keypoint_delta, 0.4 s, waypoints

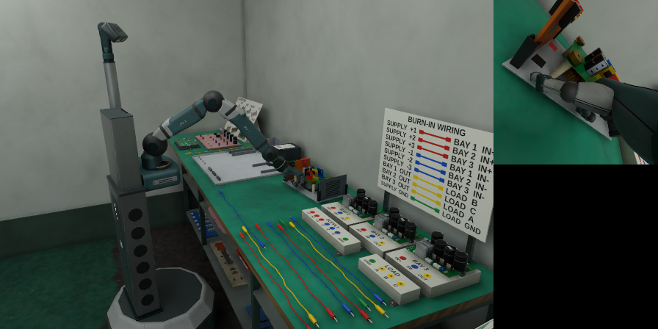R 226 721 1658, 12 98 -16, 97 -9 22, 0, tips 104 27 80, 21 32 70, 5 35 75. Base. Camera 1527, -1 33 94, 100 3 0

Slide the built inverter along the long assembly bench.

R509499495494500499494501499t500500500i500500500m502502499 B500500500
